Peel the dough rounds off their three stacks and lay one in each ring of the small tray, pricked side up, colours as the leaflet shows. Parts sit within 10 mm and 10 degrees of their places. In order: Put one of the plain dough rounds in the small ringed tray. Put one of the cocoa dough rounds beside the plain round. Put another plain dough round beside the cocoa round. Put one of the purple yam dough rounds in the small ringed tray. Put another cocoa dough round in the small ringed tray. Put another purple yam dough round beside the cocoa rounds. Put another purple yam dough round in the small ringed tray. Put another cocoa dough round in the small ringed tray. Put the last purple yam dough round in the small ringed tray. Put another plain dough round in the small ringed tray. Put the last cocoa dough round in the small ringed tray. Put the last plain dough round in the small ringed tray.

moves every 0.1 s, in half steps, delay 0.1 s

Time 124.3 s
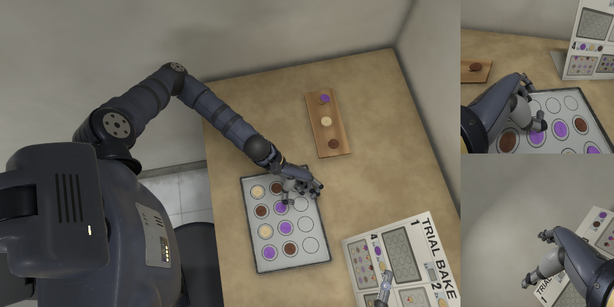C566 R560675249562483576576489435096t515488623i521606624m504606625r487607622l472604602e467725176 L521756317511570429405486471030t516484607i516422607m506457574r490460566l479461560e431706395

L521494574497466512500
L523496574499466512500
L523496572499468512500e497488510
L521498572501468512500e501488508
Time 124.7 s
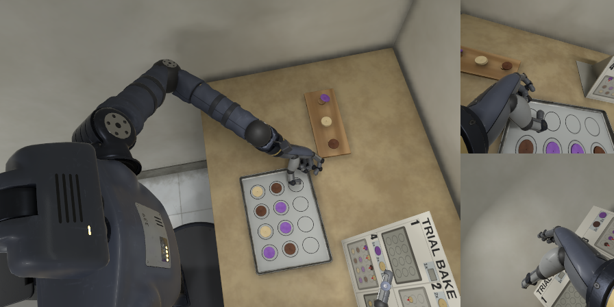C566 R560675249563483576576489435096t515488623i521606624m504606625r487607622l472604602e467726176 L526754335524570433419476446030t516484607i516422607m506457574r490460566l479461560e427704398

L521496572503466512500e502492504
L521496572503466512500e506494502
L521498570505468512500e512494501
L523498570505468514500
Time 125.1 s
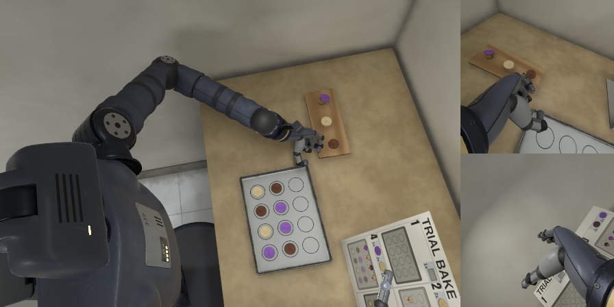C566 R560675249563483576576489435096t515488623i521606624m504606625r487607622l472604602e467726176 L531754351533573441438470428030t516484607i516422607m506457574r490460566l479461560e428703398

L523498568507468515500
L521500568509468515500
L521500568509470515500
L519500566509470515500
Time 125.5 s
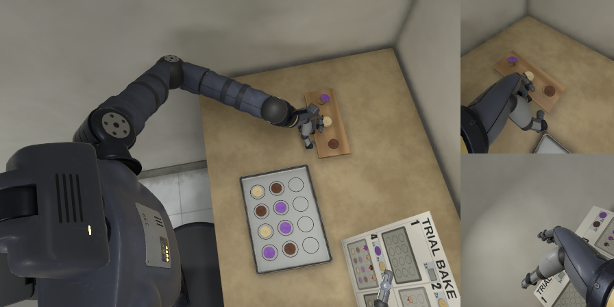C566 R560675249563483576576489435096t515488623i521606624m504606625r487607622l472604602e467726176 L536754367538580454461468414030t516484607i516422607m506457574r490460566l479461560e433702397

L519500566509470517500
L519500564511470517500
L521502562511470517500e545490485
L519502562511470517500e549488484
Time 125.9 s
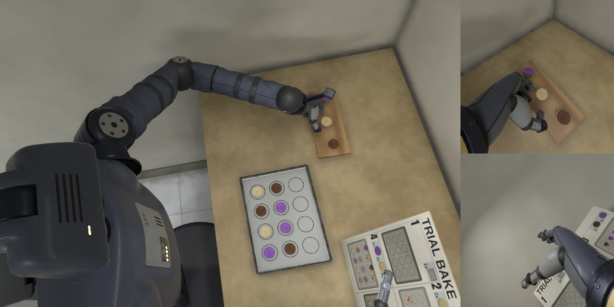C566 R560675249563483576576489435096t515488623i521606624m504606625r487607622l472604602e467726176 L540754382537587468485471405030t516484607i516422607m506457574r490460566l479461560e442701394

L519504564511476515500
L519506564507484509500
L518508559504492504500
L516510553
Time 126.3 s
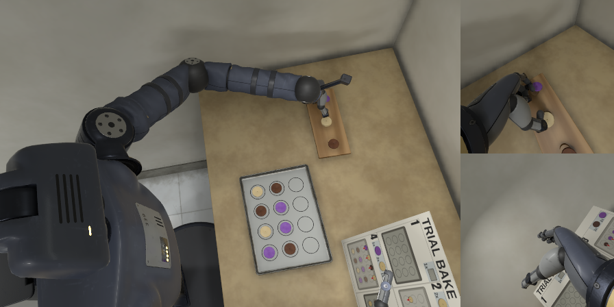C566 R560675249563483576576489435096t515488623i521606624m504606625r487607622l472604602e467726176 L545756396532592478503476403030t516484607i516422607m506457574r490460566l479461560e450699391

L513510537
L506512523
L501508510
L500504502
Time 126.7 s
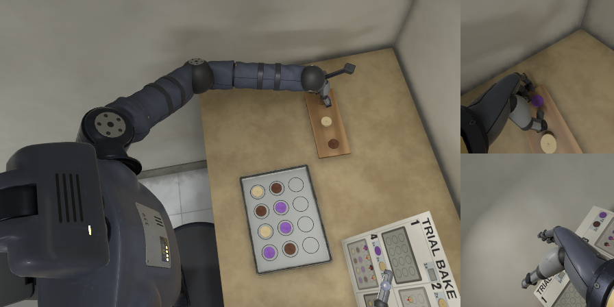C566 R560675249563483576576489435096t515488623i521606624m504606625r487607622l472604602e467726176 L547758404532592479503476403030t516484607i516422607m506457574r490460566l479461560e451699390

hold
hold
L500500500
L500508502500498500500t500495499i500505500
L502520504502496502500
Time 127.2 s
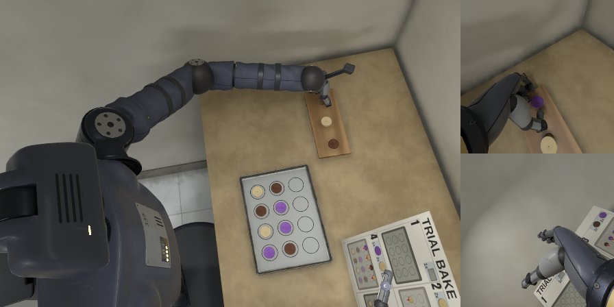C566 R560675249563483576576489435096t515488623i521606624m504606625r487607622l472604602e467726176 L547759404532592479503477403029t516484607i516422607m506457574r490460566l479461560e451699390

L502526502502494502500i501505500
L498522500502494500500t501497500i501505500
L496514500502496500500i501505500
L498506500502498500500t500498500i500505500
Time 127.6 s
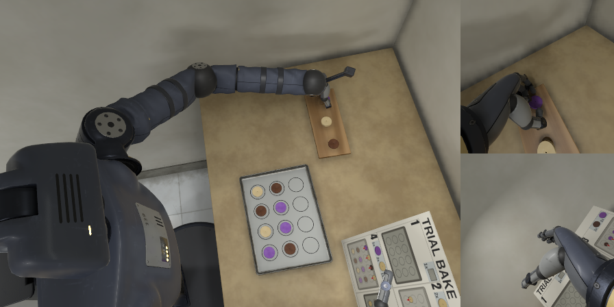C566 R560675249563483576576489435096t515488623i521606624m504606625r487607622l472604602e467726176 L547764404532593481507478403020t516479606i517430607m506457574r490460566l479461560e453701388

Lt500498500i500505500
Lt500496500i500505500
Lt501496500i500500501
Lt500499499i500502499m500500499r500500499l500500499
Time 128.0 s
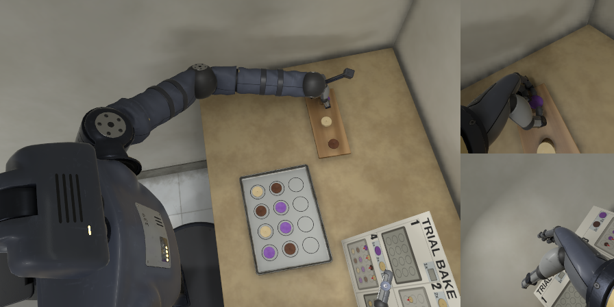C566 R560675249563483576576489435096t515488623i521606624m504606625r487607622l472604602e467726176 L547764405532593482508479403016t517476607i517434608m506457574r490460566l479461560e453701388

L500498500m500500497r500500498l500500498
L502494502t500499499i501504498r500500497l500500497
L504486502t500498500m500500497
L504476502
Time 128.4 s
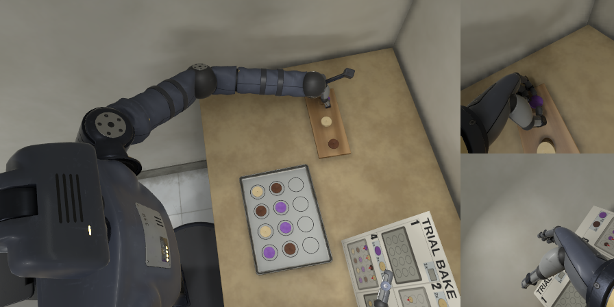C566 R560675249563483576576489435096t515488623i521606624m504606625r487607622l472604602e467726176 L547763405532593482508479403016t517476606i517434608m506457572r490460564l478461558e453701388

L502472500i500503499r500499498l501499499
L500474500
L500482500e501486508
Le502490504
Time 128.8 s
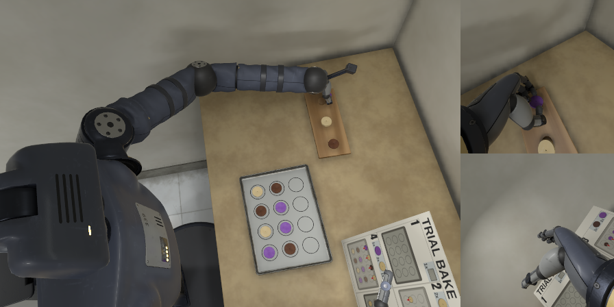C566 R560675249562483576576489435096t515488623i521606624m504606625r487607622l472604602e467726176 L547758405532593482508479403015t517475607i517434608m506457570r490459561l479460556e453698389

hold
hold
hold
L495498490
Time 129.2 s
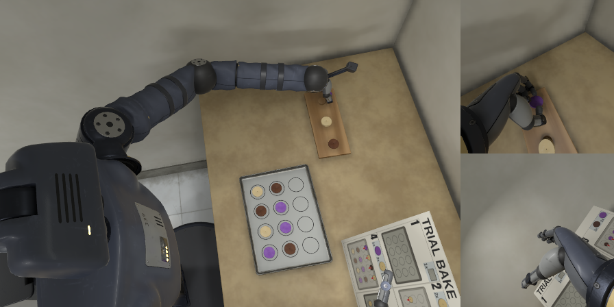C566 R560675249562483576576489435096t515488623i521606624m504606625r487607622l472604602e466725176 L547757405532593482508479403014t517475607i517434608m506457570r490459561l479460556e453698389

L490496477
L483494461501502490500
L478496446501504480500
L469500432502508472500
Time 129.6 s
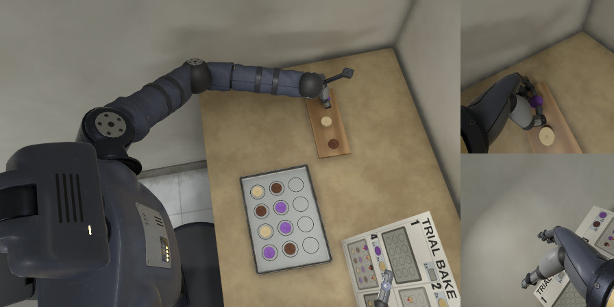C566 R560675249562483576576489435096t515488623i521606624m504606625r487607622l472604602e466725176 L545756398537591482506479402014t517475607i517434608m506457570r490459561l479460556e450699391

L464500417505510466500
L461500407506512468500e443522512
L459502401508514473500e458522503
L459504399510514479500e470526494
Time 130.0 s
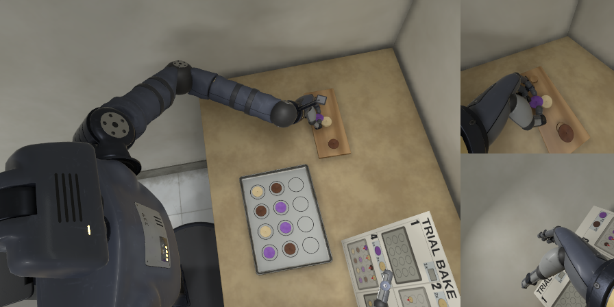C566 R560675249562483576576489435096t515488623i521606624m504606625r487607622l472604602e467726176 L537756377557580483492485402014t517475607i517435608m506457570r490459561l479460556e435706394

L459504399511514487500e483528485
L459506401512514495500e498530478
L461508401516514499500e510532471
L461512403520514505500e521534463
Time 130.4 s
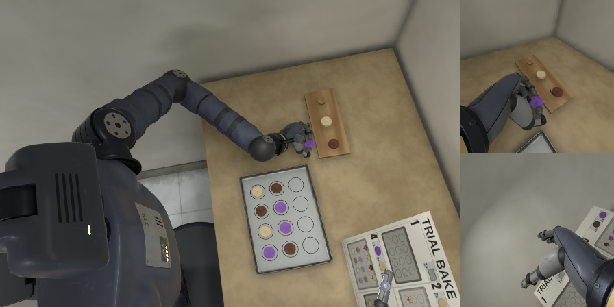C566 R560675249563483576576489435096t515488623i521606624m504606625r487607622l472604602e467726176 L528757355560578485481495402014t517475607i517435608m506457570r490459561l479460556e434712390

L463514405519512511500e529532456
L468516417517510515500e533530454
L473518432515508515500e529526456
L480524448509504509500e519522463
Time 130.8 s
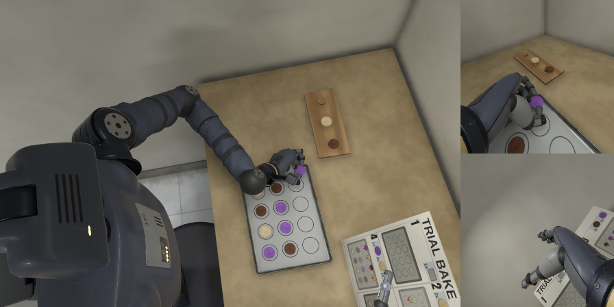C566 R560675249563483576576489435096t515488623i521606624m504606625r487607622l472604602e467726176 L520760337551586491473506404014t517475607i517435608m506457570r490459561l479460556e440719380

L485528465
L491526481
L497518492
L498510498
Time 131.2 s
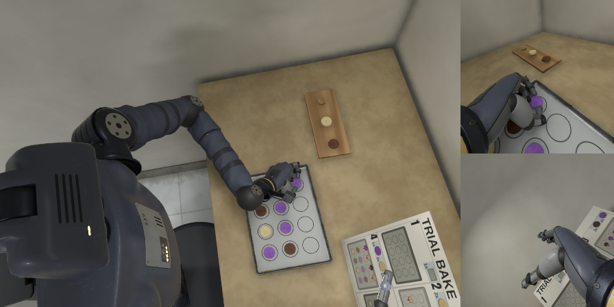C566 R560675249562483576576489435096t515488623i521606624m504606625r487607622l472604602e467725176 L518766332550586492473507404014t517475607i517435608m506457570r490459561l479460556e440722376

L500504500
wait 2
Lm500500499
Li500501500
Lt500501500i500499500m500500501
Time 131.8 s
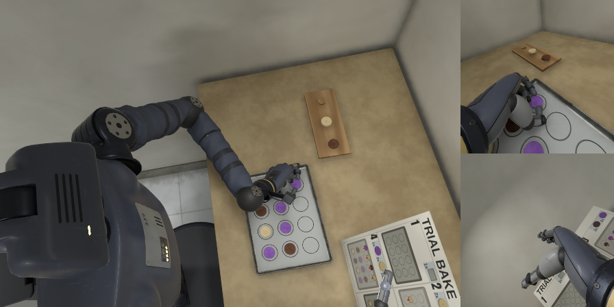C566 R560675249563483576576489435096t515488623i521606624m504606625r487607622l472604602e466725176 L518766332550586492472507404014t517475607i517435608m506457569r490459561l479460556e440722376

Lt500503500i500498500m500500501
Lt500504500i500496500
Lt498508501i498490500m500500501r500500502l500500501
Li499490500m500500503l500500502
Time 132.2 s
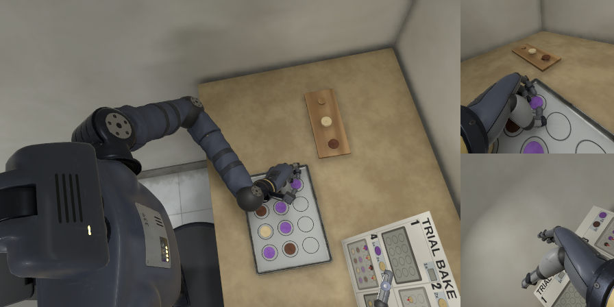C566 R560675249563483576576489435096t515488623i521606624m504606625r487607622l472604602e466725176 L518766332550586492472507404018t517478606i517432608m506457570r490459561l479460556e440722376

Lt499504500r500500502
Lm500500502r500500502l500500502
Lm500500501
L500498500m500500501r500500502l500501501
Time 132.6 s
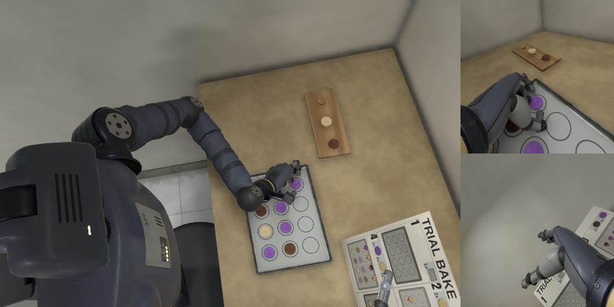C566 R560675249563483576576489435096t515488623i521606624m504606625r487607622l472604602e467725176 L518766332550586492472507404029t515484607i516422608m506457573r490459565l479460559e440722376

L502488502r500501501
L503476508498500498500l500501501
L510472523495502490500
L519470540492506479500
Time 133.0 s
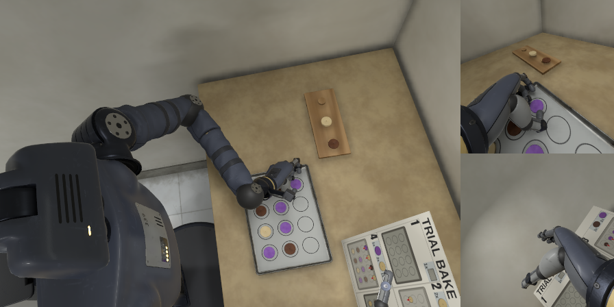C566 R560675249562483576576489435096t515488623i521606624m504606625r487607622l472604602e466725176 L520762334553584490472506404029t515484607i516422608m506457574r490460566l478461560e439720379

L529474562490508473500e466464558
L538478581488508473500e461454563
L545482592488510477500e462452557
L547486594489510483500e468454548
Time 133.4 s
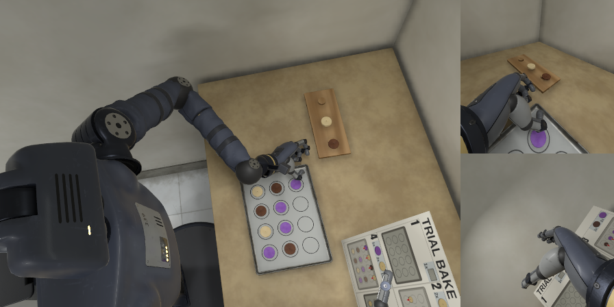C566 R560675249562483576576489435096t515488623i521606624m504606625r487607622l472604602e467726176 L527757347565573481468505405029t515484607i516422608m506457574r490460566l478461560e433714388

L547492594492510493500e481456539
L547496592496510502500e494456532
L544496585499510508500e504460524
L537500575503508512500e513466517
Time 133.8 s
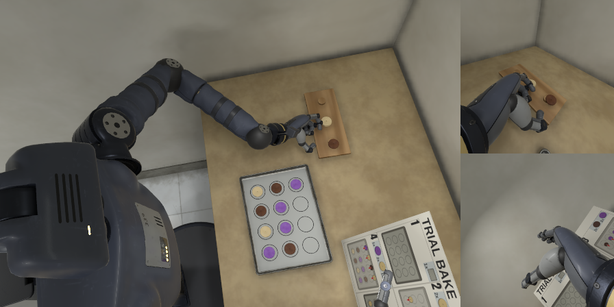C566 R560675249563483576576489435096t515488623i521606624m504606625r487607622l472604602e467725176 L538756369565571472460501408029t515484607i516422608m506457574r490460566l478461560e429702398

L530502560501504510500e513476511
L525502548502502506500e512486505
L516504531e508494501
L509506517
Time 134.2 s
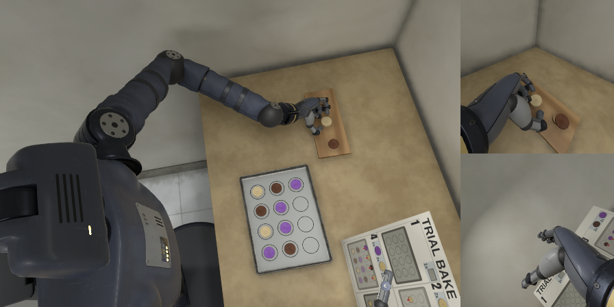C566 R560675249563483576576489435096t515488623i521606624m504606625r487607622l472604602e467726176 L543757380560575472458500409029t515484607i516422608m506457574r490460566l478461560e432699399

L504504506
L500502502
hold
hold
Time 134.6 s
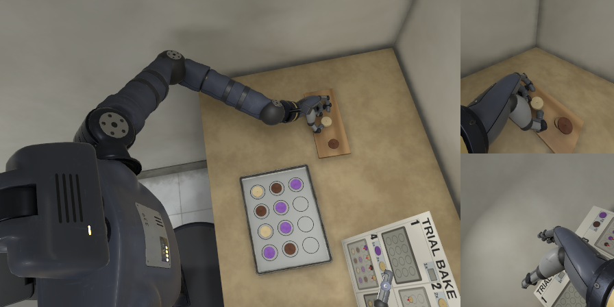C566 R560675249563483576576489435096t515488623i521606624m504606625r487607622l472604602e467726176 L544757381560575472458500409029t515484607i516422608m506457574r490460566l478461560e432699399

L506510502t501497500i500504500
L512520503t501495500i500505500
L510522501i500505500
L504518500t501496500i501505500
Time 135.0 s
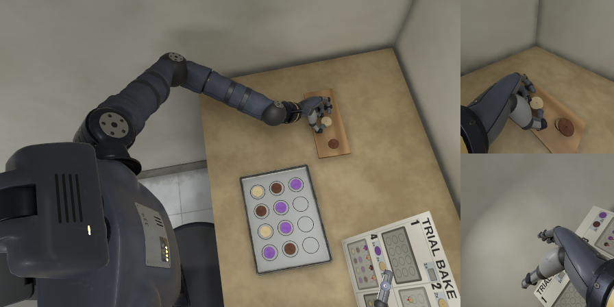C566 R560675249563483576576489435096t515488623i521606624m504606625r487607622l472604602e467726176 L545761381560575472458500409023t516480607i516427608m506457574r490460566l478461560e434701398

L500510500i501505500
Li500505500
L500500500t500499500i500505500
Lt500497500i500505500
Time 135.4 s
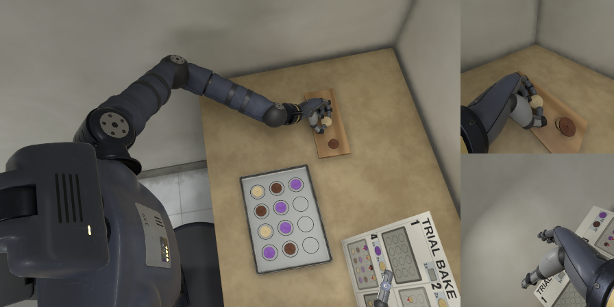C566 R560675249562483576576489435096t515488623i521606624m504606625r487607622l472604602e467726176 L546762382560574472458500409017t517477607i517433608m506457574r490460566l478461560e434701397

Lt500496500i501505500
Lt500498499i501502499l501500499
L500496500m500500498r500499498l501499498
L500490500i500502498m500500497r500500497
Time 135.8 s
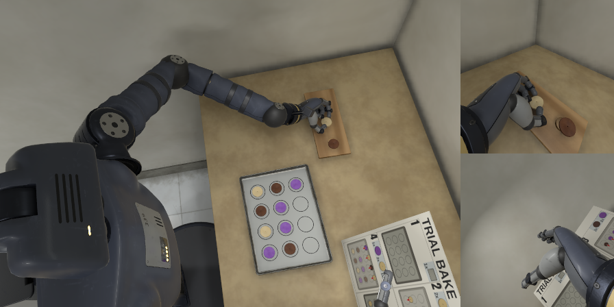C566 R560675249563483576576489435096t515488623i521606624m504606625r487607622l472604602e467726176 L546762382560575472458500409015t517476607i518434608m506457573r490460565l479461559e434701397

L500480500m500500497r500500497l500500498
L500474500m500500497r500500498l500500498
L500472500
L500476500
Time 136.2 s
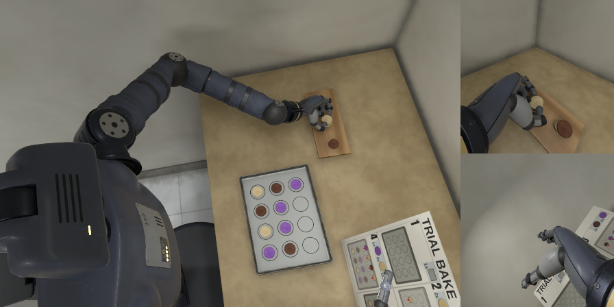C566 R560675249562483576576489435096t515488623i521606624m504606625r487607622l472604602e467726176 L546757382560575472458500409015t517476607i517435608m506457569r490460562l479460556e433699399

L500486500
hold
hold
L495498490
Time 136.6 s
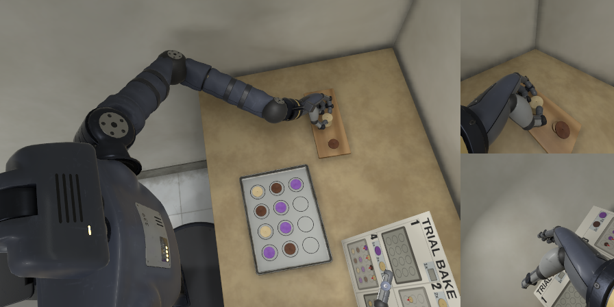C566 R560675249563483576576489435096t515488623i521606624m504606625r487607622l472604602e467726176 L546755382560575472458500409015t517476607i517435607m506457569r490460562l479460556e433699399

L490498475500500498500e498498502
L481498452498502494500
L475498432497506490500
L468500415499508490500
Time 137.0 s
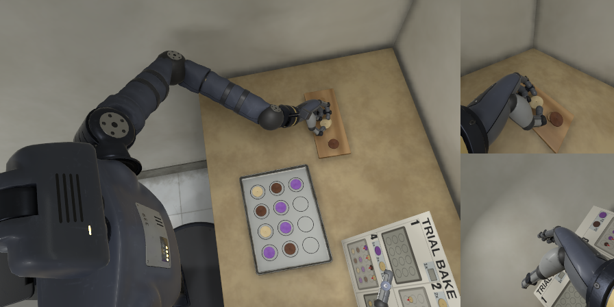C566 R560675249563483576576489435096t515488623i521606624m504606625r487607622l472604602e467726176 L542754372563572470456501410015t517476607i517435607m506457569r490460562l479460556e431700399

L465502405501508490500
L463504399502508494500e499530482
L464506397504510498500e510526479
L463506399506510504500e516530473
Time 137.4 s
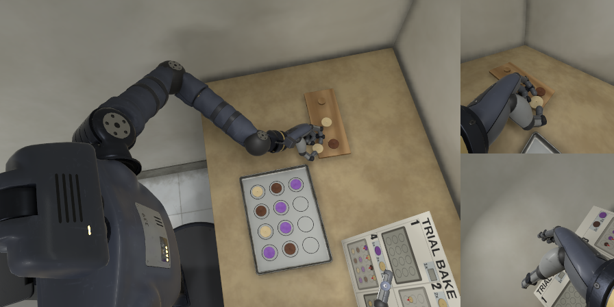C566 R560675249563483576576489435096t515488623i521606624m504606625r487607622l472604602e467726176 L535755353564569467451504413015t517476607i517435607m506457569r490460562l479460556e430706396

L463510399509508509500e522532468
L463514401511508513500e531534462
L467514407513508517500e535532457
L470518420515508519500e537530455
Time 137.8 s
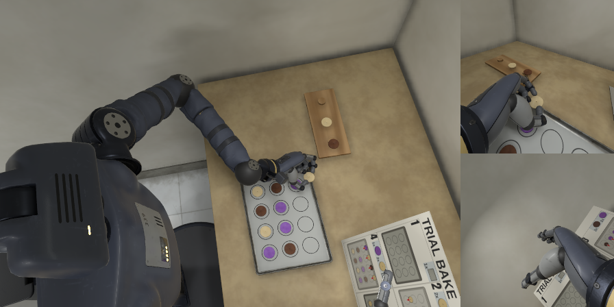C566 R560675249563483576576489435096t515488623i521606624m504606625r487607622l472604602e467726176 L526758329555578469445507417015t517476607i517435607m506457569r490460562l479460556e437714386

L475522430513508517500e533526456
L482528449507504511500e521524463
L486530467
L491526483
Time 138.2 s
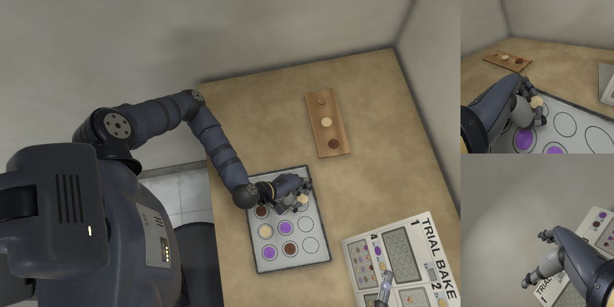C566 R560675249563483576576489435096t515488623i521606624m504606625r487607622l472604602e467726176 L521764317548584473441507419015t517476607i517435607m506457569r490460562l479460556e442720378

L496520494
L500510498
hold
hold
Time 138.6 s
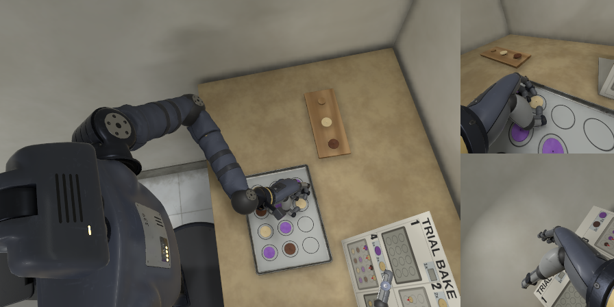C566 R560675249563483576576489435096t515488623i521606624m504606625r487607622l472604602e467726176 L521766316548584473441507419015t517476607i517435607m506457569r490460562l479460556e441721377

hold
Li500501500
Li500501500
Lt500502500i500498500
Lt500504500i500497499
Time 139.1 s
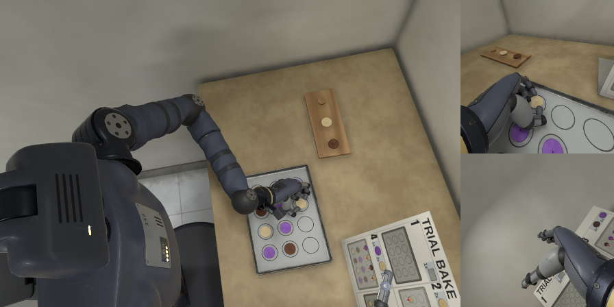C566 R560675249563483576576489435096t515488623i521606624m504606625r487607622l472604602e467726176 L521766316548584473441507419015t517476606i517434608m506457569r490460562l479460556e441721377

Lt499505500i499493500m500500501
Lt499507501i499489500m500500503r500500502l500500502
Li499491500m500500504
Lr500500502
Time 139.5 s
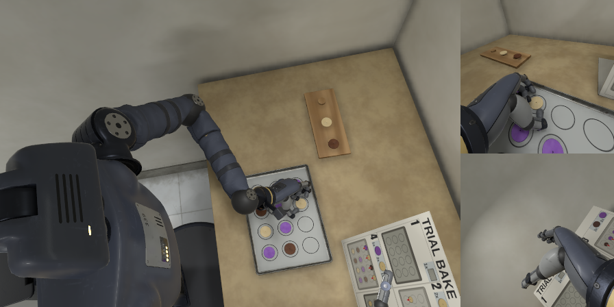C566 R560675249563483576576489435096t515488623i521606624m504606625r487607622l472604602e467726176 L521766316548584473441507419028t516484607i516424607m506457572r490460564l479460558e441721377

Lm500500502r500500502l500500501
Ll500500501
L500494500
L502484504l500501501
L509476515496502496500
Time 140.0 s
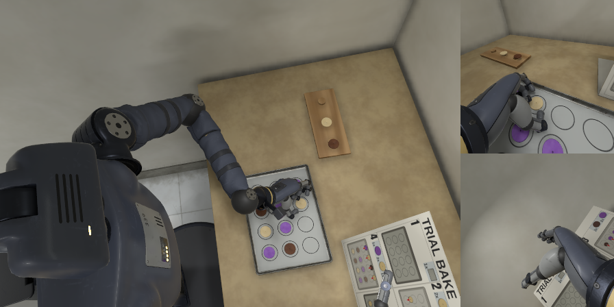C566 R560675249563483576576489435096t515488623i521606624m504606625r487607622l472604602e467726176 L521765316548584473441507419030t516485607i516422607m506457574r490460565l478461559e441720378

L516472529489504487500
L526474550483504483500e474468548
L539478571481506481500e470458556
L548482584483508485500e470454554
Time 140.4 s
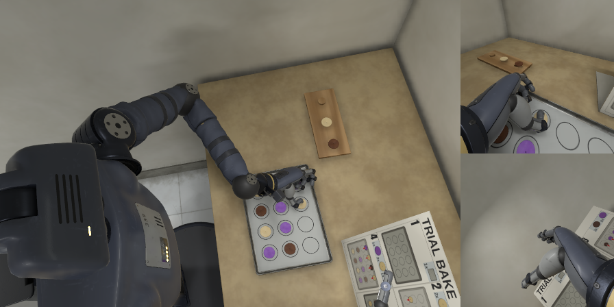C566 R560675249562483576576489435096t515488623i521606624m504606625r487607622l472604602e467726176 L527759326556574463439505421030t516485607i516422607m506457574r490460566l478461560e436714387

L550486588489508491500e478454547
L550490588496508500500e495452538
L552494588503508508500e510450531
L548498582507508515500e522452524
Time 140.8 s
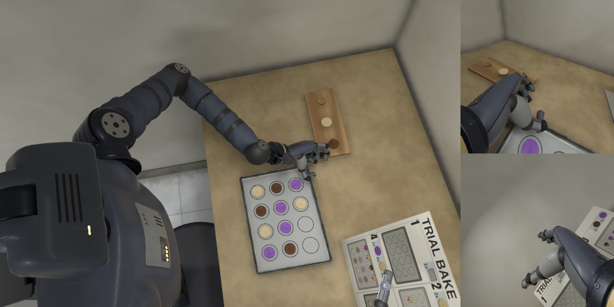C566 R560675249563483576576489435096t515488623i521606624m504606625r487607622l472604602e467725176 L538757345554572456435503424030t516485607i516422607m506457574r490460566l478461560e435704395

L539500569511506519500e529454516
L532502559511504517500
L527502546507502511500
L518504531
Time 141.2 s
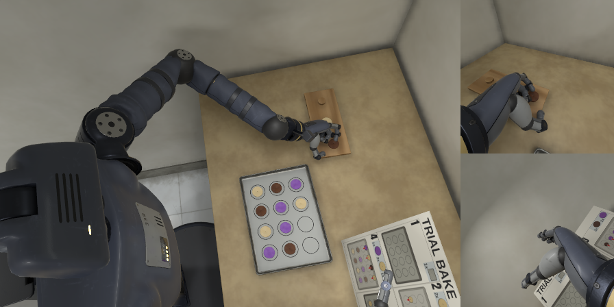C566 R560675249563483576576489435096t515488623i521606624m504606625r487607622l472604602e467725176 L546758359544580459432500427030t516485607i516422607m506457574r490460566l478461560e440696398

L511506519
L505506510
hold
hold
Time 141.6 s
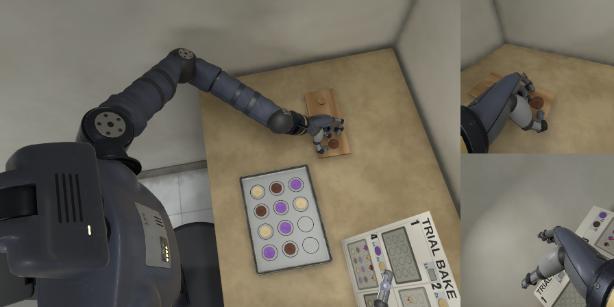C566 R560675249563483576576489435096t515488623i521606624m504606625r487607622l472604602e467725176 L547758362543581460432500427030t516485607i516422607m506457574r490460566l478461560e441696398

hold
L506512500t500496499i500505500
L512522501
L510522501i500505500
L504516500t501496500i501505501
